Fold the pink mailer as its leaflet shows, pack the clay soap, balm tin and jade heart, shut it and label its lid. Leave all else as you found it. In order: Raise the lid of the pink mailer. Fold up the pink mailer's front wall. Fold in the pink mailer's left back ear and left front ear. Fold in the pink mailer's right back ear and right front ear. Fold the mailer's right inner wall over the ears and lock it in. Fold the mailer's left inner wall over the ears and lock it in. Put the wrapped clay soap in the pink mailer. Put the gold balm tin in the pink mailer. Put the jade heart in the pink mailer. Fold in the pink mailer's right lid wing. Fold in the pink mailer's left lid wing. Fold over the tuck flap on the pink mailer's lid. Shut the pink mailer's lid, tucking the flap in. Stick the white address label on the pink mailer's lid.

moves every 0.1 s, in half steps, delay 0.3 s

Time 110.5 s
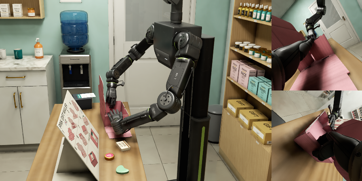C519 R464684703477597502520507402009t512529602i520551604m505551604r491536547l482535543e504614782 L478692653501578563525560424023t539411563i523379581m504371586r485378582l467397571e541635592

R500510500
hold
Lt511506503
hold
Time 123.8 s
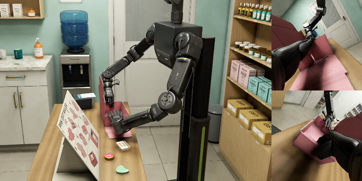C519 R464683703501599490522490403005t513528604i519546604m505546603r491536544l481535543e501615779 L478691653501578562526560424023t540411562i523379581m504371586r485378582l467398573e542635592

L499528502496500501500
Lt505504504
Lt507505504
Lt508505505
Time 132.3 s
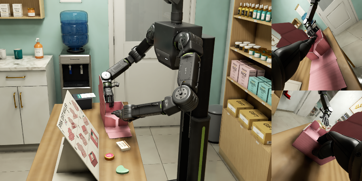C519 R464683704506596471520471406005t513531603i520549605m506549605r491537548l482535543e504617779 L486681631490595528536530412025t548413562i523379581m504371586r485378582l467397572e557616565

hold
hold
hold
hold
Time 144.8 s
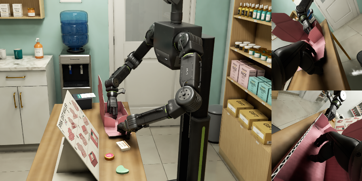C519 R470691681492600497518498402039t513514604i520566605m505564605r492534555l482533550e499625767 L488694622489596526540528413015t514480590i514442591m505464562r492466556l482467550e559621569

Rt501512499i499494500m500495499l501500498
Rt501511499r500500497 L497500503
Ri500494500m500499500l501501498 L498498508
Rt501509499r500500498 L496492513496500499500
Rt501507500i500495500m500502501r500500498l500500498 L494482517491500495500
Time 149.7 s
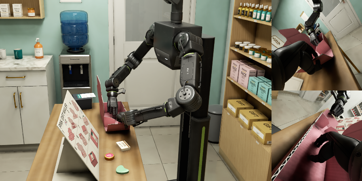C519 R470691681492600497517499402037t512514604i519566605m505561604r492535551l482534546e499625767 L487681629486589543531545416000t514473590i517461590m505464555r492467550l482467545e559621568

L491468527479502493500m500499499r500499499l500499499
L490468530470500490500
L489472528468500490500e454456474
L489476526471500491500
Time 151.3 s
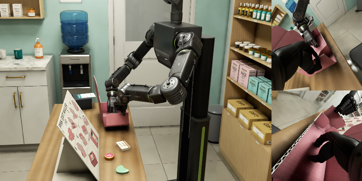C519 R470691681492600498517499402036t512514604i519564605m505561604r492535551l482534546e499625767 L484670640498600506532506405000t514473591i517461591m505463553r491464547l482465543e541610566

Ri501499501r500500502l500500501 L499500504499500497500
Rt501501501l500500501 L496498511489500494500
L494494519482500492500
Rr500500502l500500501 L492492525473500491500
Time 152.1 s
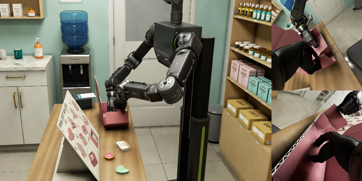C519 R470691681492600497517499402038t513513605i520564605m505564605r492534555l482533549e499626767 L484669642503600496532495405000t514473591i517461591m505463553r491464547l482465543e535610569

Ri501500500l500500501
hold
Rr500499500 L498498499
hold
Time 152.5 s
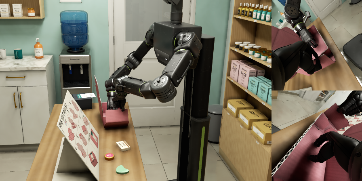C519 R470691681492600497517498402038t513514604i520564605m505564605r492534556l483533550e499626767 L483668645505599487531486406000t514473591i517461591m505463553r491464547l482465543e531610571

Rt501503501
Ri500500501
hold
L497500503
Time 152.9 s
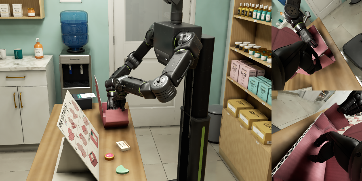C519 R469691681492600497517499402038t513514604i520564605m505564605r492533556l482533550e499626767 L483668645505599487531486406000t514473591i517461591m505463553r491464547l482465543e531610571

L493496515492500498500
Rt501503500 L489490528486502498500
Ri501500500 L485486541484502497500
Rt501504500 L485486548488500498500
L484486549492500498500
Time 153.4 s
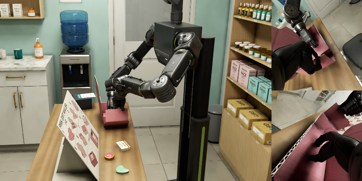C519 R470691681492600497518499402037t512514605i520564606m505564605r492533556l482533550e499625767 L483667646506599484531483406000t514473591i517461591m505463553r491464547l482465543e529610573

L484490549
Rt501503500 L485492546
L486496537
L494496506511500504500
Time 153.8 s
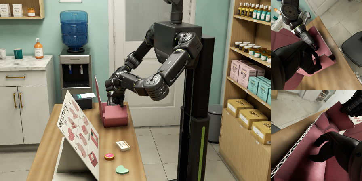C519 R470691681492600497517499402037t512515605i520565605m505564605r492533556l482533550e499626767 L481665654507597478531477408000t514473591i517461591m505463553r491464547l482465543e522611579

L500496473521500507500
Rt501503500 L505498451529500509500
Ri501498500 L507502447529500509500
L505504453529500509500
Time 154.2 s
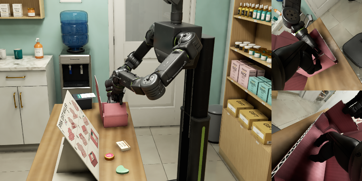C519 R469691681492600497517499402037t513515604i520565605m505564605r492533556l482533550e499626767 L480664656505599484531484406000t514473591i517461591m505463553r491464547l482465543e522612580

L504506455529500509500
L508512450533500509500
L508518442539500510500
L510526436542500512500
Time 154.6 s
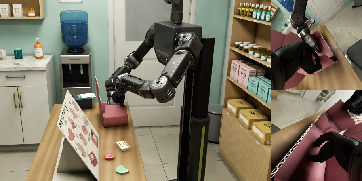C519 R469691681492600497517499402037t512514604i520564605m505564605r492533556l482533550e499626767 L482664649500600498531498405000t514473591i517461591m505463553r491464547l482465543e533611571

R503522503 L510530436542498514500
Ri501498500 L507526454530498512500
L502516473
hold
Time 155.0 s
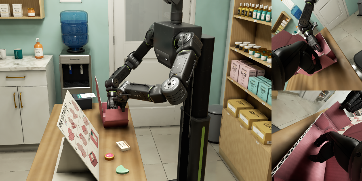C519 R469691681492600497517499402037t513514604i520564605m505564605r492533556l482533550e499625767 L484667641494598520530521407000t514473591i517461591m505463553r491464547l482465543e546611564

L497504497
R503524505i501498501 L496502499502500501500
Rt501504500 L496502501
hold
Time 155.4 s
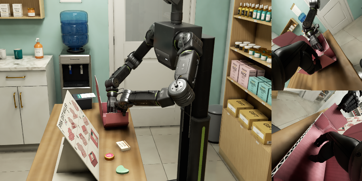C519 R469691681492600498517499402038t513514604i520564605m505564605r492533556l482533550e499626767 L484669638491596527530529409000t514473591i517461590m505463553r491464547l482465543e550612564

hold
Rt501505500 L496504501t502487493i502510493
Lt503491500i500502504m500503506
Lt500507512i498481515m499497530r500500501l500500501
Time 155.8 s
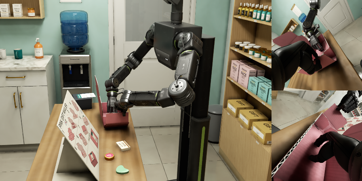C519 R469691681492600497517498402038t513514604i520564606m505564605r492533556l482533550e499625767 L484669637491596528530529409000t514473591i517461590m505463553r491464547l482465543e550612564

Lt499527514i500459515m498471548r500500503l501501503
Ri501499500 Lt494535510i503456508m500449544r500502506l501503504
Lt499530501i504472500m499455524r500501504l500501503
Rt501506500 Lt500516498i504487498m502474505l500501504
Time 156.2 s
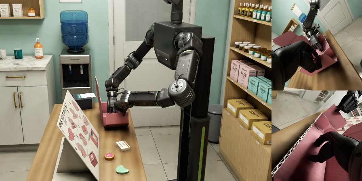C519 R469691681492600497517498402038t513514604i520564606m505564605r492533556l482533550e499625767 L484669637491596528530529409031t514487605i515434607m504453593r491464549l482466545e550612564

Lt501507498i502494498m501487499r500500502
hold
hold
Rt500505500i501498500 Li500499500r500500502l500500501
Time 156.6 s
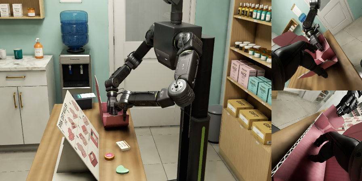C519 R469691681492600497517498402037t513514604i520564606m505564605r492533556l482533550e499625767 L484669638491596528530529409081t513509604i520413605m505415606r491466553l482467549e550612564

hold
hold
hold
Rt500506500 L509484467498502499500t500493501i500502501m500504500
L515470433498504499500t500487501i500508501m500509500e529462469
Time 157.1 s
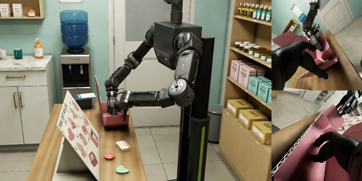C519 R469691681492600497517499402037t513514604i520564605m505564605r492533556l482533550e499625767 L484669637491596528530529409081t512510603i520411604m505410605r491466555l482467550e550612564

L518466405t500484501i500512501m500513500
L516474398504504501500t500487500i500512500m500513500
L507500408510500501500t500487500i500510499m500513500
R503524503i501497500 L499522426514498502500t500493500i500511500m500512500
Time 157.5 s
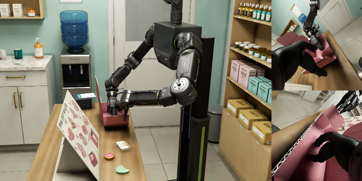C519 R469691681492600497517499402037t513515605i520565605m505564605r492533556l482533550e499626767 L486666629491596527529529409067t513499604i520419606m505419605r491466556l482467550e554608560

L491542461516498503500t500493500i500501500m500501500
L485552493513498504500t501483497i500506500m500504499r500500498l501500499
Ri500498500 L484556518511500504500t500498500m500504500r500501500l501500500
L481556532511502504500m500505500
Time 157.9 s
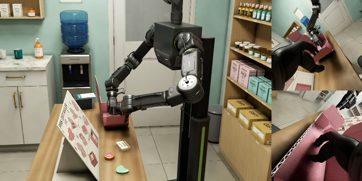C519 R469691681492600498517499401037t513514605i520564605m505564605r492533556l482533550e499626767 L486667616490594534528535411043t513487604i520431605m505432605r491466556l482467550e559607559

L480544548513502504500t500501500m500502500r500500501
L477528566515504505500t500503500i500502500m500501500e471542537
Rt500506499 L475512578517504506500e469538536
L473500584521504507500e471536539
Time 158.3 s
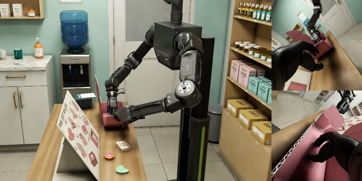C519 R469691681492600498517499402037t513514605i520564605m505564605r492533556l482533550e499626767 L484676620488590541527543414036t513483604i520435605m505435605r491467555l482467550e556615564

L473490584525506508500m500500501
Rt500507500 L475486584527506509500
Rt500507500i501497500 L476490581523508505500m501499501
L475496576518510504500
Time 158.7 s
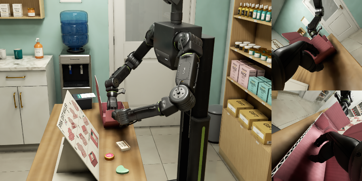C519 R469691681492600497517499402038t513514604i520564605m505564605r492533556l482533550e499626767 L479676634486585551523553418036t513485604i520436605m505436605r491466556l482467550e552622571

L478506568506508502500
L480512563492504499500
L485516552477502495500m499499500e462490507
Rt500508500 L488520542463500492500i500499500m499496501e454474492
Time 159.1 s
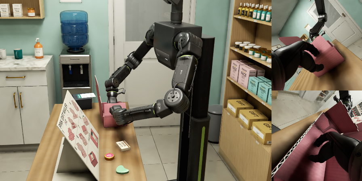C519 R469691681492600497517499402038t513514604i520564605m505564605r492533556l482533550e499625767 L476675646487578561517563424035t513485604i520437605m506437605r491466556l482467550e546627579

R503522505 L492518531455500490500m499497501e449458481
L493516521451500490500e443450482
L495514515451500490500e437446486
L496512511452500491500e435446494
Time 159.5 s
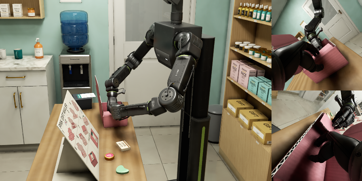C519 R469691681492600498517499401037t513514604i520564605m505564605r492533556l482533550e499626767 L474678653490588547518548414037t513485604i520436605m505435605r491466556l482467550e539625579

L498508508466500493500e451460497
Lt500500501i500500501m501501501
hold
L499502502
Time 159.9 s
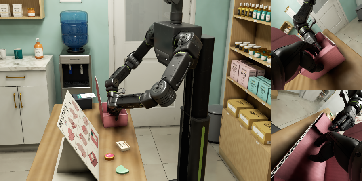C519 R469691681492600498517499401037t513515605i520565605m505564605r492533556l482533550e499625767 L474680655495597523520524405038t513485604i520436605m505434605r491466556l482467550e530616577

Lm500502500
Li500501500m500502499
Ri500496500 Lt501492499i500505499m500505499r500500499
L501504498502500501500t501490498i500506499m500505498r500500498l500500498
Rt500506499 L501504496504500501500
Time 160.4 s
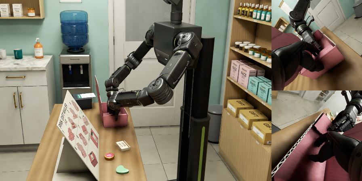C519 R469691681492600498517499401037t513515605i520565605m505564605r492533556l482533550e499626767 L474680655496598520520521404038t512486605i520436606m505435606r491466556l482467550e528615577

L500506494506500502500r500500497l500500498
Ri500495500 L501508496506500500500m500503500l500499498
L501508496506500500500
Ri500496501 L501508496506500500500
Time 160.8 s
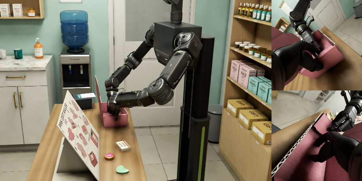C519 R469691681492600497517499402037t513514604i520564605m505564605r492533556l482533550e499626767 L474681654495597522520523405032t513482604i520438605m506438605r491466553l482467548e529616577

Rt500507500 L502508494506500502500
L500508494506498502500
L500508494506500502500t500495500i499505499m500504499r500499499
L500506494506500500500t500494499i499506499
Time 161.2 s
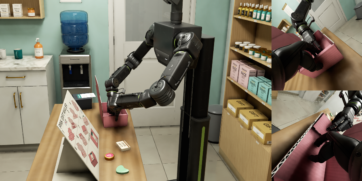C519 R469691681492600497517498402037t512514604i520564606m505564605r492533556l482533550e499626767 L474682654495597526520526406029t513480604i520439605m506439605r491466552l482466547e531618577

L501506492506500500500t500493499i499506499m500505499l500500499
Ri500497499 L501504492506500502500t501492499i500507499m499506499r500500499
L501504492506500502500t501492499i500508499r500500498l500500498
Lt501491498i499508498m499507498
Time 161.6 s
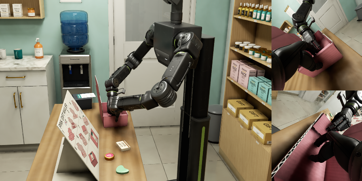C519 R470691681492600496517498402037t512514605i520564606m505564605r492533556l482533550e499625767 L474682653494596529520529406026t512478603i520440605m506440605r492465551l482466547e533619577

Lt501491498i499509498m500508498r500499498
L499500497502500501500t501490497i499510497m500508497l500499499
Lt501490498m500508498
Rt501506500 L500500500t501489497i499508498r500499499l500499499
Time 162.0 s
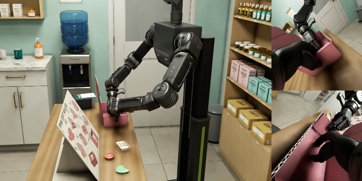C519 R470691681492600497517499402037t512515604i520565605m505564605r492533556l482533550e499626767 L474683652494595531520532407018t513474603i520443605m505443605r492465549l482466545e534620577

Lt501489497
Ri501496500 Lt501488496i499507498m500505498r500499499l501500499
Li499508498m500506498r500500499
Lt501488496
